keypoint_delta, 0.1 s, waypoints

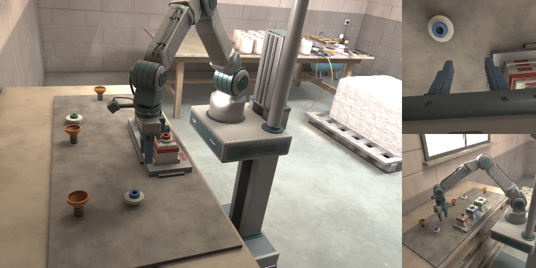R -101 482 800, 0 100 0, -34 0 94, 47. Base. Camera 614, 5 45 89, 99 -10 0

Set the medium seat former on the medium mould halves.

R485531464500499499501499499 B500500499
